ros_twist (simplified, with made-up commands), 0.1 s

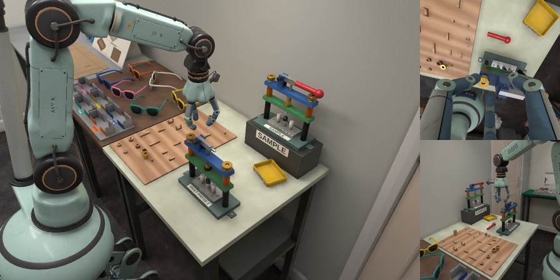R 375 -84 235, 0 0 -100, -24 -97 0, 40, tips 0 -28 147, 24 14 146, -25 14 146. Base. Camera -127 -754 813, 50 61 -61, 78 -63 0

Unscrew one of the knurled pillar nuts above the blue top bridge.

twist: {linear: {x: -0.060, y: 0.019, z: -0.006}, angular: {x: 0.02, y: 0.03, z: -0.25}}
gripper: {position: 0.040}
thumb: {thumb_x: 0.000, thumb_y: 0.000, thumb_z: 0.000}
index: {index_x: 0.000, index_y: 0.000, index_z: 0.000}
middle: {middle_x: 0.000, middle_y: 0.000, middle_z: 0.000}
cmd_vel: {linear: {x: 0.000, y: 0.000}, angular: {z: 0.00}}
